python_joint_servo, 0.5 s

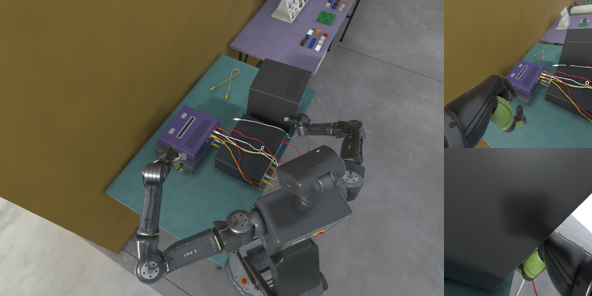R joints 76 47 -122 74 19 -51 134, 598 -429 34, 33 -5 -94, 61 -75 25, 0, tips 14 35 105, 19 56 108, 7 45 63, -10 43 56, -22 42 51. L joints 76 95 -48 118 107 -71 36, 381 334 419, -1 -42 -91, -100 1 0, 11, tips 18 -29 106, 17 -65 108, 6 -43 74, -10 -40 66, -21 -39 60. Torso joints 451. Base. Camera -155 361 1391, 48 -18 -86, -36 -93 0
right.servo_j([1.335, 0.821, -2.123, 1.299, 0.338, -0.885, 2.347])
right.gripper.move(0.000)
right.move_thumb(0.014, 0.035, 0.105)
right.move_index(0.019, 0.056, 0.108)
right.move_middle(0.007, 0.045, 0.063)
right.move_ring(-0.010, 0.043, 0.056)
right.move_little(-0.022, 0.042, 0.051)
left.servo_j([1.329, 1.652, -0.834, 2.067, 1.868, -1.236, 0.621])
left.gripper.move(0.011)
left.move_thumb(0.018, -0.029, 0.106)
left.move_index(0.017, -0.065, 0.108)
left.move_middle(0.006, -0.043, 0.074)
left.move_ring(-0.010, -0.040, 0.066)
left.move_little(-0.021, -0.039, 0.060)
torso.move(0.451)
base.move(0.000, 0.000, 0.000)

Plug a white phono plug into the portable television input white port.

right.servo_j([1.309, 0.742, -2.069, 1.237, 0.418, -0.981, 2.388])
right.move_thumb(0.020, 0.052, 0.096)
right.move_index(0.023, 0.039, 0.096)
right.move_middle(0.007, 0.045, 0.064)
right.move_ring(-0.011, 0.043, 0.055)
right.move_little(-0.021, 0.041, 0.051)
left.servo_j([1.329, 1.651, -0.835, 2.064, 1.868, -1.235, 0.619])
left.move_index(0.018, -0.065, 0.107)
left.move_middle(0.006, -0.044, 0.074)
left.move_ring(-0.010, -0.040, 0.065)
base.move(0.000, 0.000, -0.001)
